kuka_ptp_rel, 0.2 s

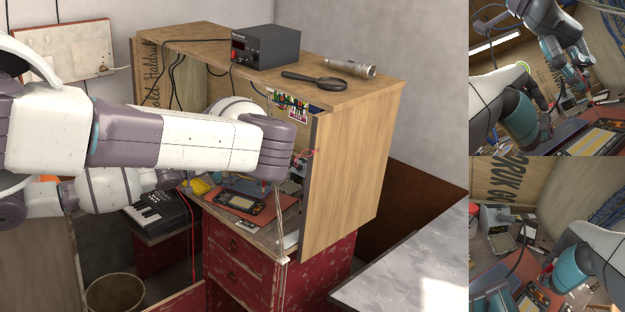R joints 89 14 -97 77 39 -95 122, 796 0 858, 8 -4 -100, 62 -78 8, 0, tips 21 44 153, 25 70 155, 9 56 79. L joints 25 15 -20 92 -18 -11 43, 794 100 829, 71 -25 -65, -67 5 -75, 0, tips 24 -45 133, 27 -72 135, 9 -54 93. Torso joints 524. Base. Camera -74 -853 1592, 58 66 -47, 76 -65 3

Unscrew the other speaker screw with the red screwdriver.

R: PTP_REL {A1 0.00, A2 -0.14, A3 0.05, A4 -0.33, A5 0.00, A6 0.11, A7 -0.17}
L: PTP_REL {A1 0.01, A2 0.00, A3 0.00, A4 -0.05, A5 0.01, A6 0.02, A7 0.01}
